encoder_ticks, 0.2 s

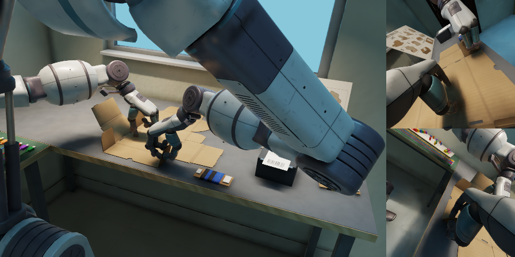R joints 34 45 -58 109 67 -55 -37, 454 -70 29, 0 0 -100, 11 99 0, 0, tips 24 44 132, 28 65 135, 9 55 90. L joints 35 28 -41 88 68 -69 -54, 598 65 23, 1 0 -100, -11 99 -1, 32, tips 21 -22 153, 21 -94 155, 8 -54 93. Torso joints 566. Base. Camera -349 -413 575, 86 26 -44, 31 -95 5
2439,2557,1383,3293,2815,1422,1625,0,24,44,132,28,65,135,9,55,90,2448,2369,1576,3054,2818,1264,1437,32,21,-22,153,21,-94,155,8,-54,93,566,0,0,2048

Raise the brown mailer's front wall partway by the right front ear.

2443,2557,1385,3293,2818,1419,1624,0,26,62,123,31,49,125,9,55,87,2444,2363,1574,3036,2814,1277,1423,36,22,-23,153,19,-104,155,8,-55,93,565,0,0,2048
